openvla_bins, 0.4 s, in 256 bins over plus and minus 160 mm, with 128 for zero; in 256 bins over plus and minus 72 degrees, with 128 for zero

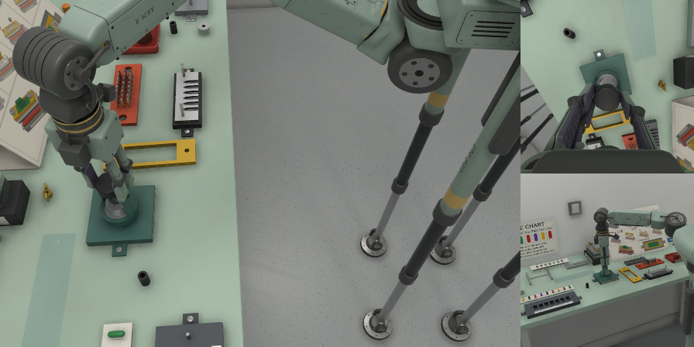R -241 12 781, 0 58 82, -98 -18 12, 42. Base. Camera 759, 0 -58 -82

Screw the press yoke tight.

128 128 127 128 92 77 120 128 128 128
